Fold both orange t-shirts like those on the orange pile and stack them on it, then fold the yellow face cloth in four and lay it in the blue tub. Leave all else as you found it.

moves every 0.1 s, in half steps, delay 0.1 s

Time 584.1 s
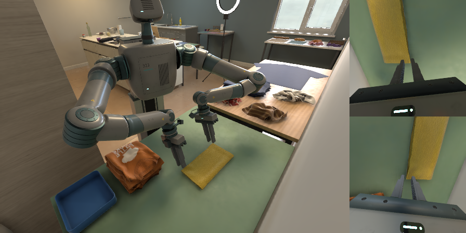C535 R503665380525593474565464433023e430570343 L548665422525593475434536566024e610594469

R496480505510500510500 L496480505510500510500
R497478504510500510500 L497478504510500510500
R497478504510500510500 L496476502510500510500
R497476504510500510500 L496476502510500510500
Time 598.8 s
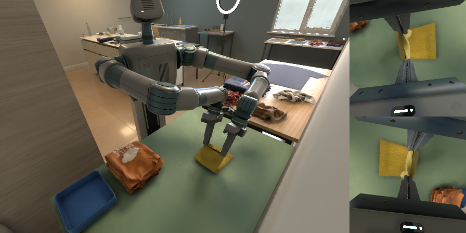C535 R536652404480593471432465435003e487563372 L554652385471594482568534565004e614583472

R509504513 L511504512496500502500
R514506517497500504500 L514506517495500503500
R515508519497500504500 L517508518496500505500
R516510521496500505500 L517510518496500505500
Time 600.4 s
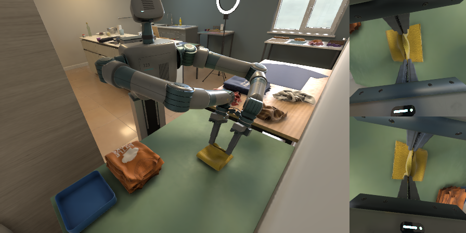C535 R546661413474590465435457437003e500571387 L564661394464590475565543562003e618587489

R505506509 L505506509498500501500
L502502504
hold
hold
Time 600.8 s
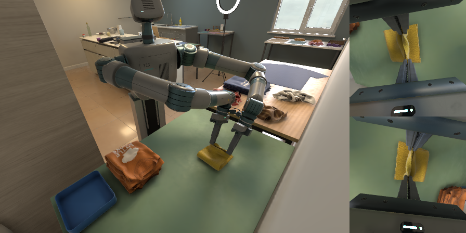C535 R547662415473590465435456438003e502572389 L565662396464590474565544562003e618588492

hold
R500500504 L499498503
R502500508500502500500 L500500504
R506502511 L503502505500502500500
R507504512 L506504506
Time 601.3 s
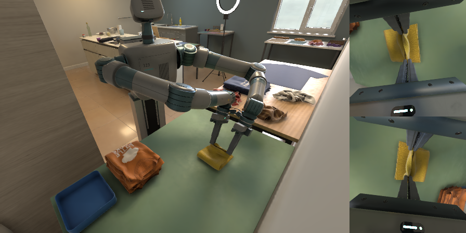C535 R548662415473590465435456438003e502572390 L566662396464590474565544562003e618588492

R508506514500502500500 L507506508
R508508514 L507506508500502500500
R507510512500502500500 L507508508
R506510511e505528513 L507510508
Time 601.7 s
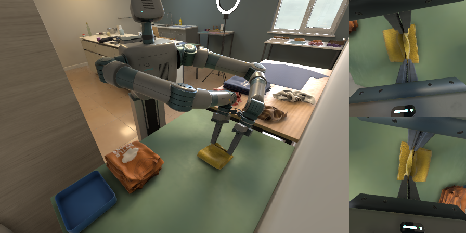C535 R549664417473590465435456438003e504574392 L567663397463590475565544561003e618588493

R505510509e500532509 L506512506
R502510508e500538509 L503510505
L502506504
hold
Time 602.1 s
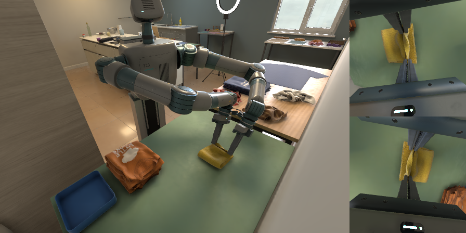C535 R551665418473590465434456439003e504578394 L568665398463590475566544561003e618589494

hold
hold
R499498503 L500498500
R502500504e501516506 L501498502
R503500505e503522510 L502498504
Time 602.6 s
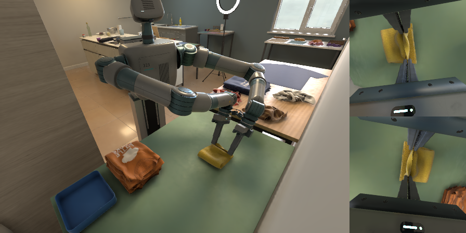C535 R551666418473590465434456439003e504579394 L568666398463590475566544561003e618589494

R503500505e499526507 L502498504
Re498520505
R499498503 L499498503
hold
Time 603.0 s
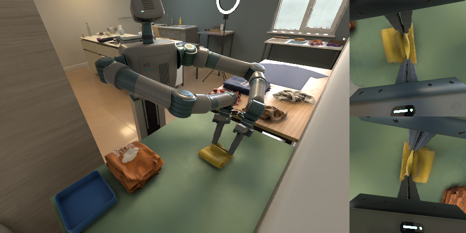C535 R552666419473590465434456439003e503582394 L569666399463590475566544561003e619589495

hold
hold
R496498502500502500512 L498498501502500499512
hold
R496496502 L500498500
